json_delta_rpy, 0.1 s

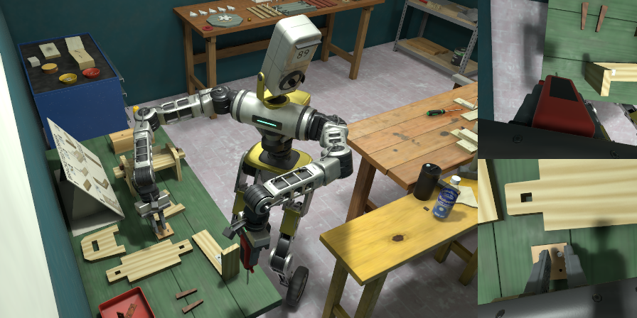R 508 -223 871, 13 28 -95, 90 -44 0, 20. L 594 172 1055, 7 -6 -100, -63 -77 0, 42. Base. Camera 1267 475 1988, -70 -35 -63, -46 89 1

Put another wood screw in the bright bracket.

{"right": {"position": {"x": -0.6, "y": -0.3, "z": -2.8}, "rotation": {"roll": 1.0, "pitch": -0.7, "yaw": -0.1}}, "left": {"grip": 0.29}}
